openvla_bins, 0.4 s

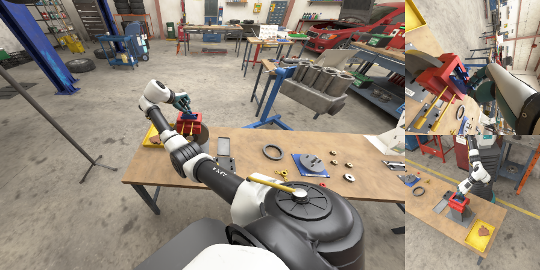R -78 -125 729, 59 60 54, 6 -69 72, 0, tips 16 38 124, 24 54 125, 7 54 125, -10 43 56, -22 42 51. Base. Head -35 44. Camera 748, 1 -71 -71

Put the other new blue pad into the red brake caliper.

128 140 140 134 128 128 0 128 128 128 128 128 128 128 128 128 128 128 128 128 128 128 128 128 128 128 128
